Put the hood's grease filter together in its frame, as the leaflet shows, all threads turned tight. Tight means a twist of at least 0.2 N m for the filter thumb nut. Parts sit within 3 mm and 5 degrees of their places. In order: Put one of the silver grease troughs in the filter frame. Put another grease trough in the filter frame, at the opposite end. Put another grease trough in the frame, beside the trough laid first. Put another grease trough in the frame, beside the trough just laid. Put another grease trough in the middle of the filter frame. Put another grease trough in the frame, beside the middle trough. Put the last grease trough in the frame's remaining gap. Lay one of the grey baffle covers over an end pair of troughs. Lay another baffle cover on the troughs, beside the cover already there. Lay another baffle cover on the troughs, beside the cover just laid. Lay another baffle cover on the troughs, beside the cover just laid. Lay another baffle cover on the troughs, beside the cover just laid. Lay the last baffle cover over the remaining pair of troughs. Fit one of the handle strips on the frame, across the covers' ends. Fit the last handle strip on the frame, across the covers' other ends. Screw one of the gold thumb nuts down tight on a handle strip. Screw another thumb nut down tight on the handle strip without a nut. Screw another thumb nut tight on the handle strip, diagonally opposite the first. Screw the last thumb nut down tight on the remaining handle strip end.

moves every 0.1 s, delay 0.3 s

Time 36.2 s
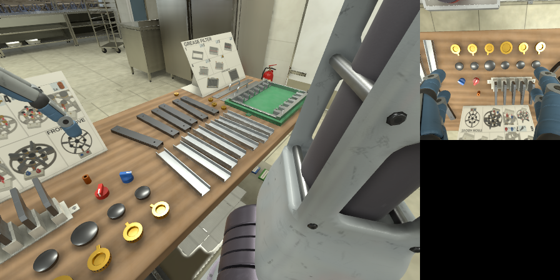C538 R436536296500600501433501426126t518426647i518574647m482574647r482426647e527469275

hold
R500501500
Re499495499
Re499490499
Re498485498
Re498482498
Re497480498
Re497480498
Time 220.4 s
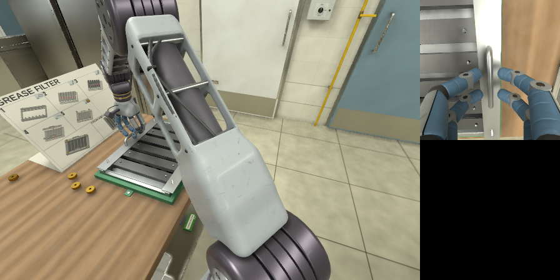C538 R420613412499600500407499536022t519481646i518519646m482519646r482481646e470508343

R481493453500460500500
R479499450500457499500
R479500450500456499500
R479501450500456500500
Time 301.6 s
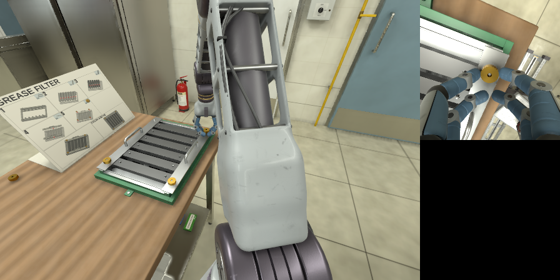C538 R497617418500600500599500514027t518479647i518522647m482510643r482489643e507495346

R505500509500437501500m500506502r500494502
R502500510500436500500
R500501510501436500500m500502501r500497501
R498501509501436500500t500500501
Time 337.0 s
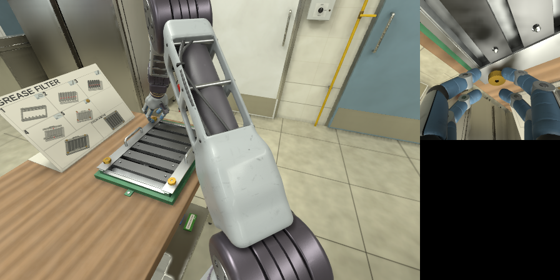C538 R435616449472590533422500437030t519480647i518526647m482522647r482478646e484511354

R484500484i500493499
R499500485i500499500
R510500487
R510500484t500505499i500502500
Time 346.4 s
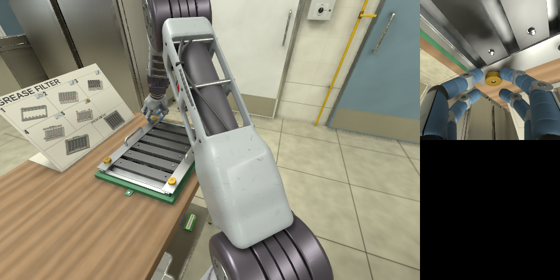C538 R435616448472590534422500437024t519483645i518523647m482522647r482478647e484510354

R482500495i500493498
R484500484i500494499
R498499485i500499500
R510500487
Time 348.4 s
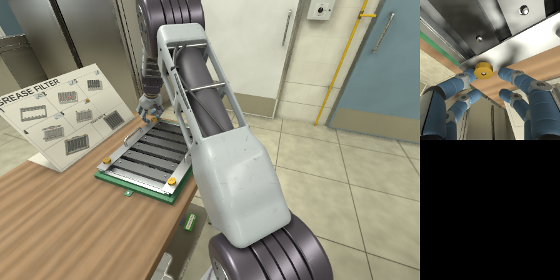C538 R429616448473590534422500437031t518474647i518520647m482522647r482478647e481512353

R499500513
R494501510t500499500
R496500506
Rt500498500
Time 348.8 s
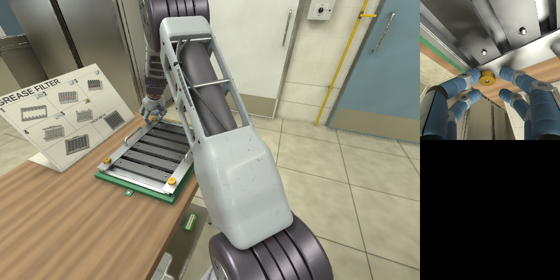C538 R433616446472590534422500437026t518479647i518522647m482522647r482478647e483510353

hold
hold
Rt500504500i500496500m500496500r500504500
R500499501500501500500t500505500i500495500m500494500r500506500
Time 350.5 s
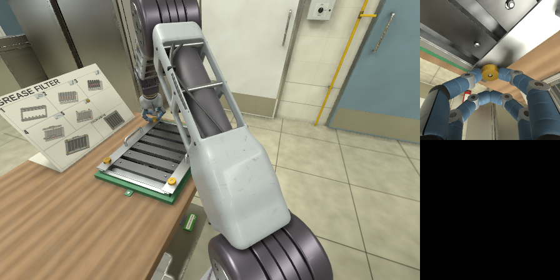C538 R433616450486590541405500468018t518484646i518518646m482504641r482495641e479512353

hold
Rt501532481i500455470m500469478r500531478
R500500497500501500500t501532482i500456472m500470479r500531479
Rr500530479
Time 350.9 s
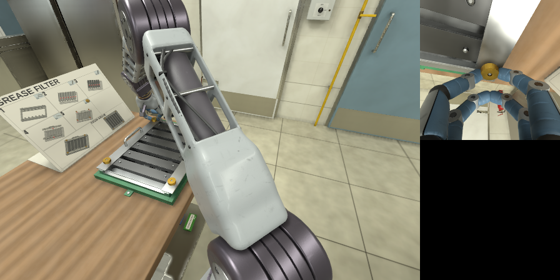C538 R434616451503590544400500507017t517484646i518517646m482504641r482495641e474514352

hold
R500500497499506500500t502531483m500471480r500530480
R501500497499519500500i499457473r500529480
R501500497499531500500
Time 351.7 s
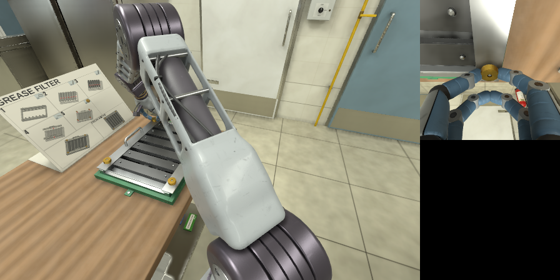C538 R435616450515590541407499536018t518483646i518517646m482504641r482495642e471517352

R501500498500520500500i499459475m500472482
R502500501
R502500501500502500500i499461476m500473482r500527482
Rt500529484m500473482
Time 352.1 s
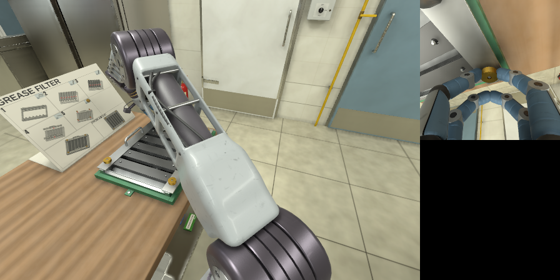C538 R436616449533590530433500574017t519483646i518516646m482504641r482495642e465528356

Rt500525488i499466482m500477486r500523486
R502500502500499500500t500511496i500484494m500489495r500510495
R502500502500497500500t501500500i500499500m500499500r500501500
R502500503500488500500t500499500i500501500m500501500r500499500
R501501503500477500500
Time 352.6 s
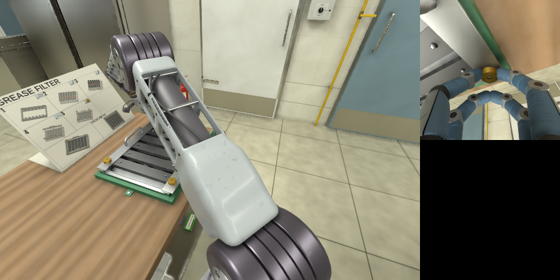C538 R436616448533590529435500576017t519483646i518516646m482505642r482495642e464529356

R500501502500466500500t500500499m500500499r500500499
R499500502500461500500t500499499i500501499m500501499r500499499
R499500502501470500500t500495500i500505500m500508501r500492501
Ri500506500m500513503r500488503
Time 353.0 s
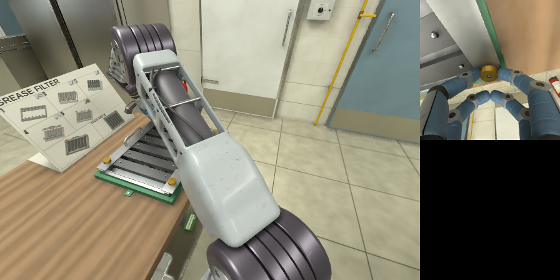C538 R435616449526590535420500560023t519480647i518519646m482507643r482493643e466525355

Ri500506500m500513503r500487503
Rt499500500i500502500m500510503r500491503
Rm500506502r500494502
Rt500503500i500498500m500499501r500501501
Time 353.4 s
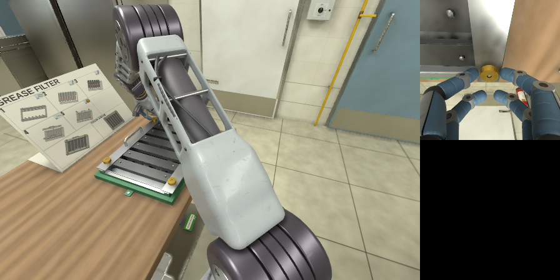C538 R435616450514590542405500530032t519476647i518524646m482515644r482484644e470518352

R501500501t500506500i500495501m500496501r500504501
Rt500505500i500492500
R501500501499501500500t500505500i500491500m500495500r500505500
Rt500499500i500495500m500495500r500505500
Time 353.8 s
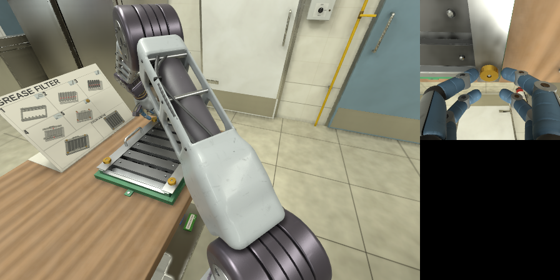C538 R435616450514590542405500531031t518477647i518524646m482521646r482479646e470518352

R500500500500501500500t500505498i500494498m500493498r500507498
Rt500519492i500475488m500476488r500525488
R500500500500501500500t500530484i500461476m500463476r500537476
R500500500500505500500t500531484i500459474m500467477r500533477
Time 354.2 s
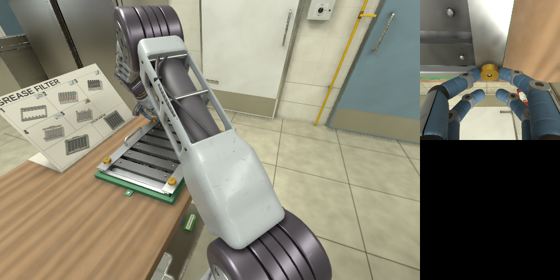C538 R435616450514590541405500532023t518480647i518519647m482516647r482484647e470518353

R501499500500513500500t500533482i500456471m500468477r500532477
R501499499500520500500i500455470m500468477
R501499499500524500500t500534480i500453468m500466475r500534475
R501499499500525500500
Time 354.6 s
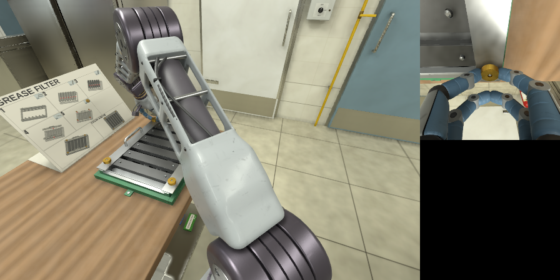C538 R435616450516590541407500536018t519483646i518517646m482505642r482495642e470519353

R501499499500526500500i500454469
R501500498500522500500
R499500497500513500500t501532481i500457471m500468477r500532477
Rt501531482i500458473m500469478r500531478
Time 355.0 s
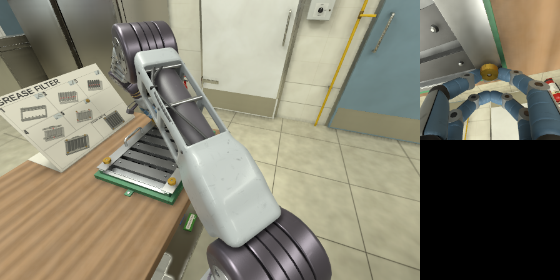C538 R437616450528590534423500564016t517484646i518516645m482505642r482495642e467524355

Rt501530483i500459474m500470479r500530479
hold
Rt501526487i499464480m500474484r500526484
Rt501511495i500484493m500488494r500512494
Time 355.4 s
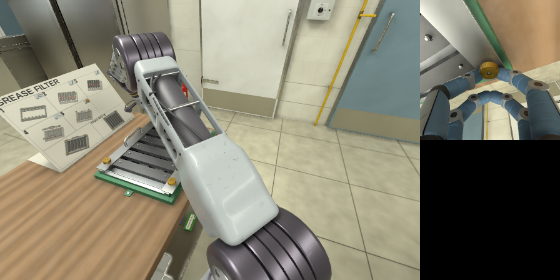C538 R437616450533590529435499576016t517484646i518516645m482505642r482495642e465529357

Rt501500500i500499500m500499500r500501500
Rt500499500i500501500m500500499r500500499
Rm500500499r500500499
Rt500501499m500500499r500500499
Rt500500499i500500499m500501500r500499500
Rt501496499i500505499m500508501r500492501
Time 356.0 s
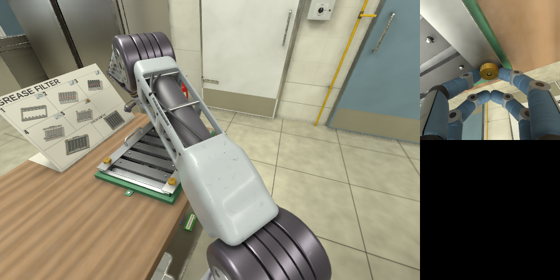C538 R437616449533590529435499576022t517481647i518519646m482507643r482493643e465529357

Rt501493500i500507500m500513503r500486503
Rt501493500i500507500m500514503r500486503
Rt501497501i500503501m500511503r500489503
Rt500501501
hold
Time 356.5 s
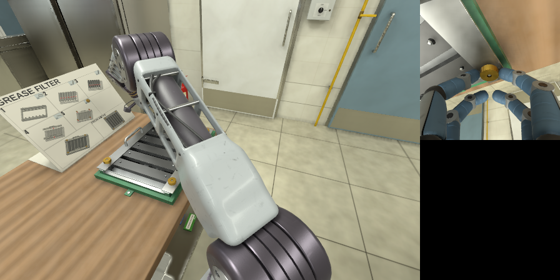C538 R437616449533590529435500576030t518477646i518522645m482513643r482487643e465529357

R500500500496498503500m500502501r500498501
R500500500492496508500
R502500502490495511500r500499500
R501501502489495512500
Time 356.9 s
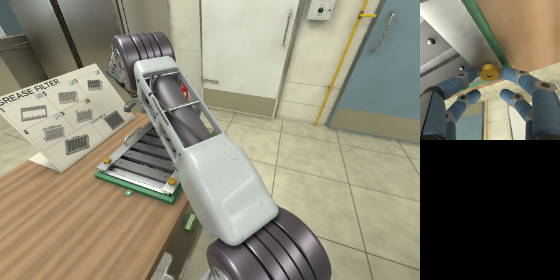C538 R437616449533590529435500576035t518475647i518526646m482524646r482476646e465529357

R502502503488495512500
R501502503488495512500
R502502503488495512500
R501503502489495511500
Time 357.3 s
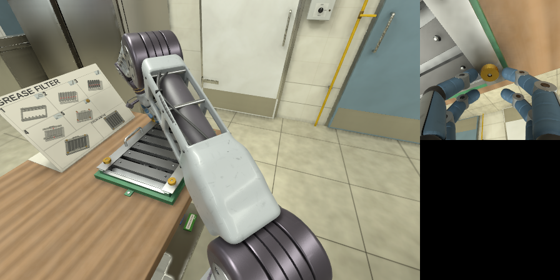C538 R436617449520596519430500572034t518475647i518526646m482525647r482475647e469529359

R501502502492497508500
hold
hold
hold
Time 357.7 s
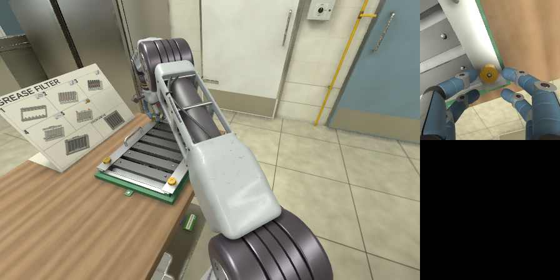C538 R437618450503600503425500566034t518475647i518525646m482525647r482475647e475534365

hold
Rt500504500i500498500m500497500r500503500
R501500499t500506500i500494500m500493500r500506500
R501500499500501500500t500506500i500491500m500494500r500509500
Rt500506500i500494500m500494500r500505500
R500501500500501500500t500506500i500499500m500494500r500505500
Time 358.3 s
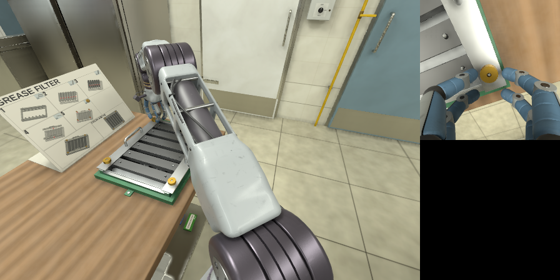C538 R437618450500600500425500566033t518476647i518525646m482524647r482476647e476536366

R500501500500501500500t501508497i500490497m500490497r500509497
Rt501521490i500470486m500472486r500527486
R500500500500503500500t500531481i500456472m500461473r500539473
R501500499500513499500t500530483i500458474m500470479r500530480
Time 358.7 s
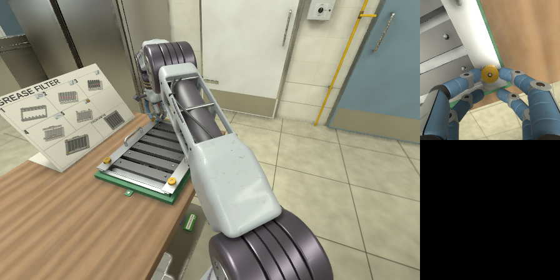C538 R437618450500600500425500567023t518481648i518520647m482517647r482483647e476536366

R502499498500524499500t500530484i500458475m500472482r500528483
R503499497500529500500t500531483i500457474m500471481r500529482
R502499497500528500500t500532482i500456473m500471480r500529481
R501499498500519500500t501531483i500458474m500471480
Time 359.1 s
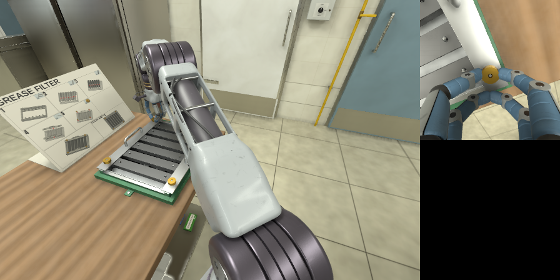C538 R437618449500600500430500572019t518484646i518518646m482505641r482495641e476535366

Rt501530484i500459476m500472481r500527482
Rt502529484i500460477m500473482r500526483
Rt502529485m500474483r500525484
Rt502528485i500461478
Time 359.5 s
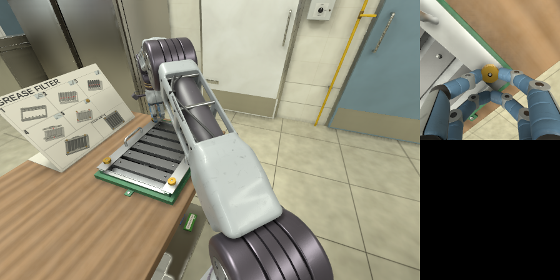C538 R438618448500600500459500591018t517484646i518518646m482505642r482495642e476533365

Rt501515494i500478491m500486493r500514493
R500500500500500500500t499500500i500499500m500499500r500501500
R500500500500499500500t500499500i500501500m500501500r500499500
R500500500500498500500
R500500501500498500500t501500499m500500499r500500499
R499500501500497500500t500500499i500500499m500500499r500500499
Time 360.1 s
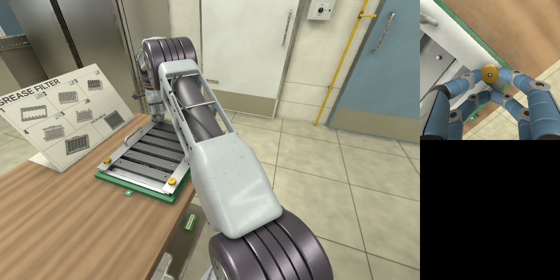C538 R438618448500600500459500591021t516482647i518519646m482506643r482494643e476533365

R500495500t500496499i500504499m500504500r500496500
R500486500t501494500i500507500m500512502r500488503
R500472499t501496500i500504500m500510502r500490502
R500459499t501496501i500505501m500512503r500487503
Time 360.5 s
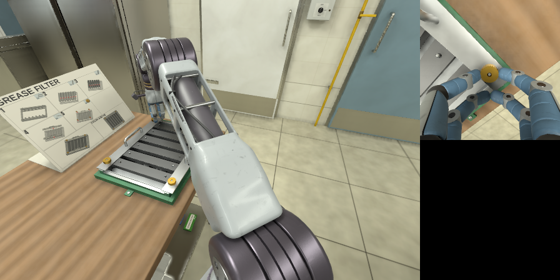C538 R438618448500600500456500590024t517480646i518520646m482508643r482493642e476533365

R504448492t501494500i500507500m500512502r500487502
R509444481t501491500i500510501m500514502r500486502
R514445471t501489500i500511500m500514501r500486501
R516451465t500489500i500512500m500514500r500486500
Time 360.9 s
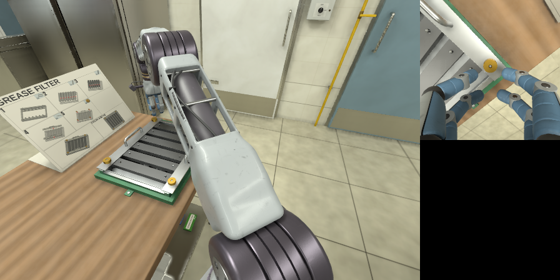C538 R438605448500600500456500590035t518475646i518526646m482520645r482480645e477530364

R516461467499499500500t500489500i500512500m500513500r500487500
R512471474t500489500i500512500m500513500r500487500
R507483485t500489500i500512500m500512500r500488500
R503493493t500489500i500512500m500512500r500488500
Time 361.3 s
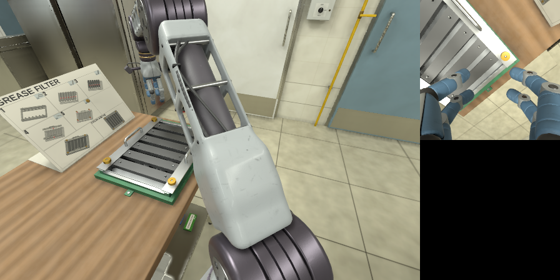C538 R444584436500600501456499590061t518462646i518539646m482536646r482464646e482510353

Rt500489500i500512500m500512500r500488500
Rt500488500i500512500m500512500r500488500
Rt500488500i500512500m500512500r500488500
Rt500489500i500511500m500512500r500488500
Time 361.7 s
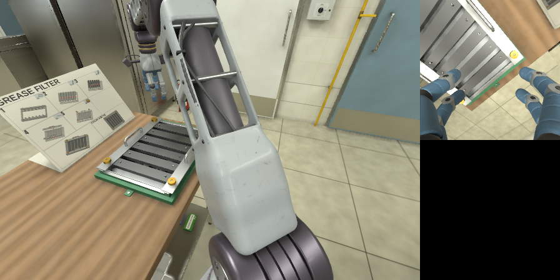C538 R446578430500600500455500589089t518448647i518553647m482551647r482449646e485501346

Rt500492501i500511500m500512500r500489500
Rt500493501m500510500r500490500
Rt500494500i500504500
hold
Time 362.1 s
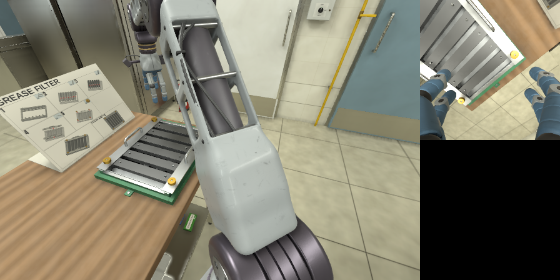C538 R446578430500600500455500589119t518433647i518568647m482566647r482434647e485502346

hold
hold
hold
hold
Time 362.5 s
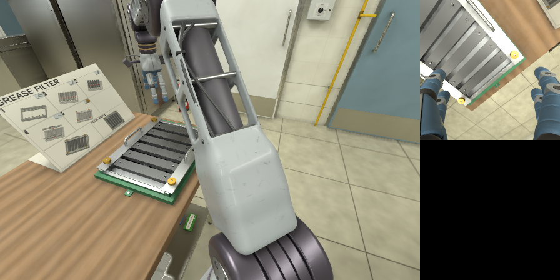C538 R446578430500600500455500589126t518426647i518574647m482574647r482426647e485502346

hold
hold
hold
hold
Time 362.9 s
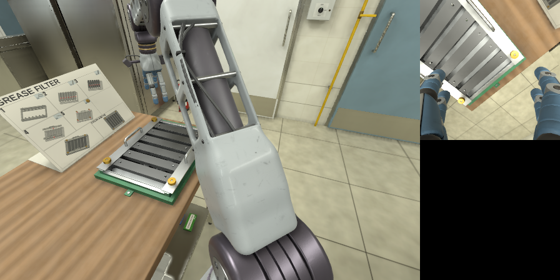C538 R446578430500600500455500589126t518426647i518574647m482574647r482426647e485502346

hold
hold
hold
hold
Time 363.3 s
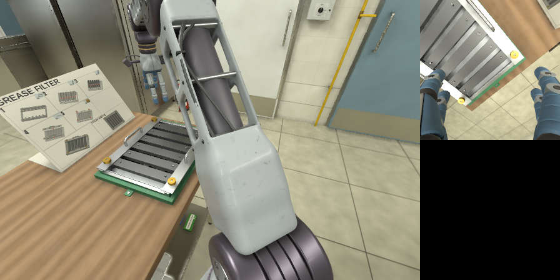C538 R446578430500600500455500589126t518426647i518574647m482574647r482426647e485502346

done
